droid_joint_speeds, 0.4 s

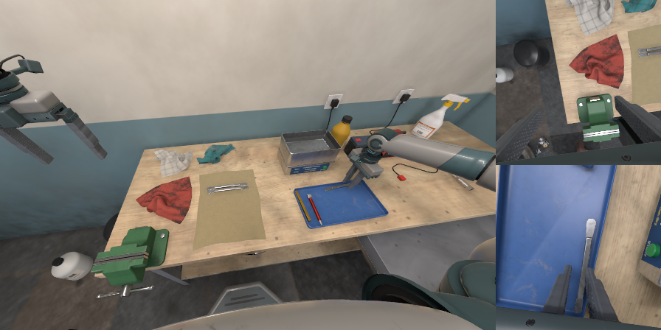R joints 63 74 -82 97 80 -73 -69, 513 -540 946, 0 0 -100, 100 6 0, 25. L joints 121 66 -106 110 -74 97 -137, 514 413 1261, 0 0 -100, 0 -100 0, 128. Torso joints 857. Base. Head -8 48. Camera 133 -11 1580, 66 -9 -75, -14 -99 0

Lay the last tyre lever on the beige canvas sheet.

[-0.05, 0.00, -0.01, -0.01, -0.02, 0.06, -0.02, 0.80, 0.00, 0.00, 0.00, 0.00, 0.00, 0.00, 0.00, 0.00, 0.000, 0.000, 0.000, 0.000, 0.00, 0.00]
